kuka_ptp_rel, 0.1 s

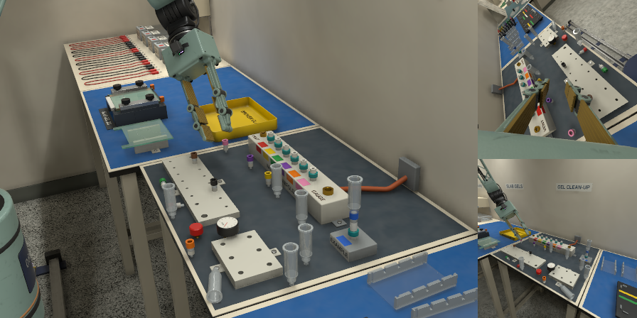R joints -16 28 121 -53 58 12, 638 -66 119, 2 -70 -72, -69 51 -52, 45. Torso joints 21. Base. Camera 307 -1204 600, 29 85 -44, 93 -35 -7

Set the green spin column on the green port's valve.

PTP_REL {A1 1.89, A2 -2.56, A3 2.04, A4 3.13, A5 -3.72, A6 3.21}
